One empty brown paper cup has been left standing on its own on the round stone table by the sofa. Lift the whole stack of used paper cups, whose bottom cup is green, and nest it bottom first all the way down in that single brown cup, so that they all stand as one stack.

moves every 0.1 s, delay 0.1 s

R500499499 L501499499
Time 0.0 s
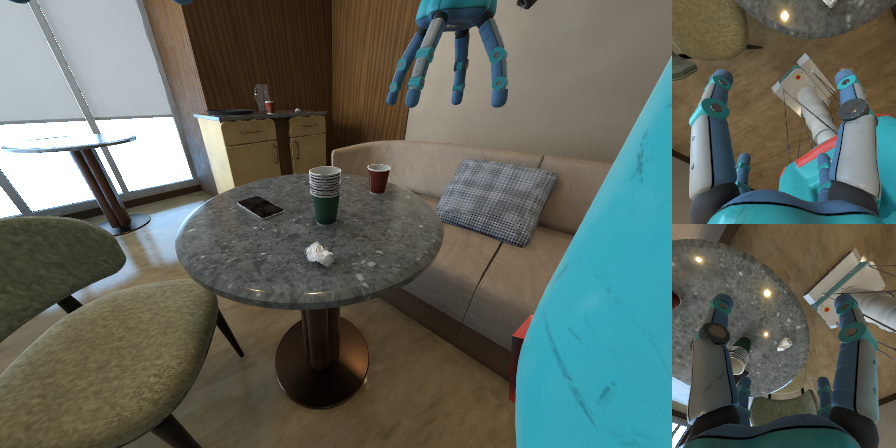C529 R538499341499600500431500427126t500427623i572500623m500572623r428500623e608465335 L465484287500600501569500572126t500573623i573500623m500427623r427500623e419443233

Ri502500499r498500499
Ri509500496r491500496
R501498500i512500494r488500494
Ri519500488r481500488
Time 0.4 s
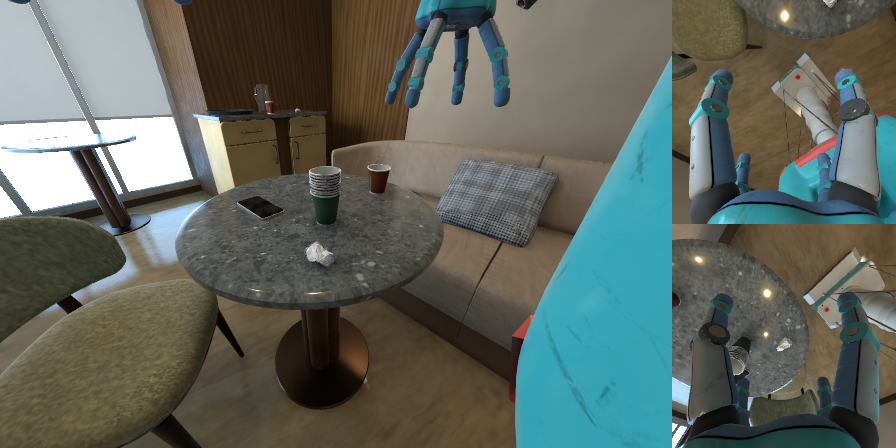C529 R538499341499600500432500427126t500427623i579500620m500572623r421500620e608464335 L466484287500600501569500572126t500573623i573500623m500427623r427500623e419443233

Ri515500490r485500490 L500498500
Ri511500492r489500492
Ri506500495r494500495
hold
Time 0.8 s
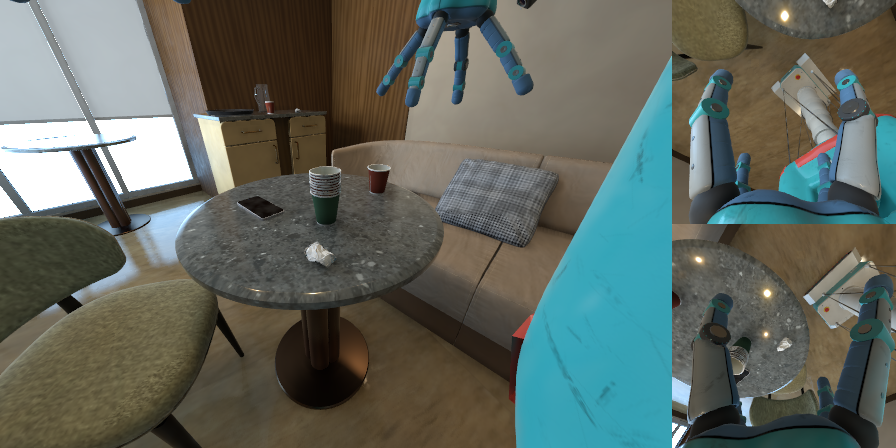C529 R538499341499600500431500427126t500427623i594500610m500572623r406500610e608464335 L465484287500600501569500572126t500573623i573500623m500427623r427500623e419443233

Rt500501500m500499500
R495501504502502501500t500509500m500495500e499490499
R487504511505505503500t500505500e497476497
R482506516507507504500t500504500m500496500e493477500
